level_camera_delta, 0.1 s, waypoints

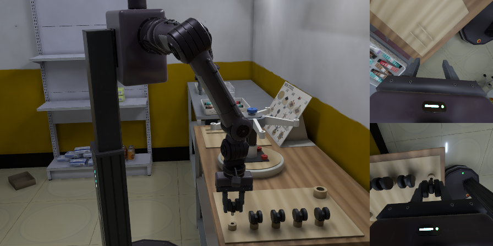R 136 603 995, 0 100 5, -100 0 -3, 37. L 100 441 1968, 0 100 0, -73 0 -69, 59. Base. Camera 693, -1 30 95, 100 3 0

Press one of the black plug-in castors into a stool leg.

R519393613499546502490 L500500501500500500500 B500500500
